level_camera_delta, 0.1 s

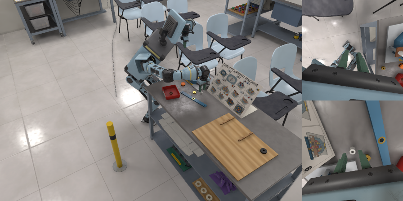R 398 1340 1593, -1 100 0, -86 -1 -52, 36. L 297 1211 2162, 0 100 -1, 13 -1 -99, 25. Base. Camera 1395, -3 67 74, 100 4 0

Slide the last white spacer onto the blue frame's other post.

R500505500500500500500 L500500500 B500500500
